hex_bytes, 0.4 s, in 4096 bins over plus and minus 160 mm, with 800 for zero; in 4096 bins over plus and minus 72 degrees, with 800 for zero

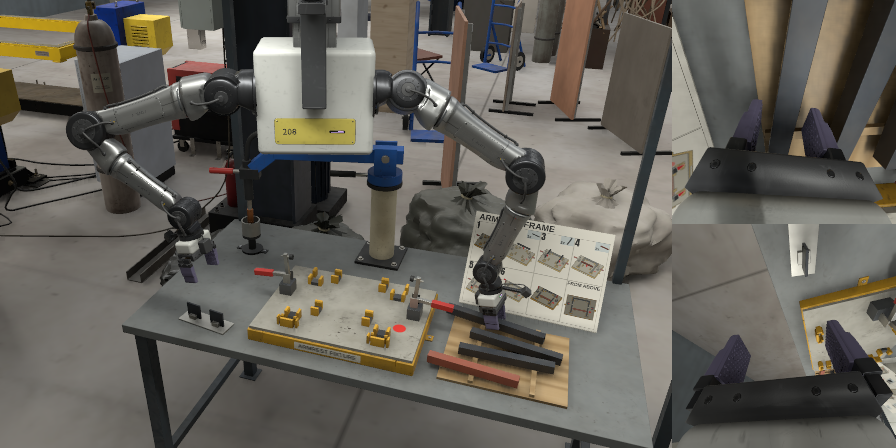R -375 919 1484, 19 98 -9, 41 0 91, 94. L 484 1115 1515, 22 97 -13, -53 1 -85, 51. Base. Camera 1157, 0 46 89, 100 0 0

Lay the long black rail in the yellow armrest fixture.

800800800800800800000800800800800800800E8B800800800
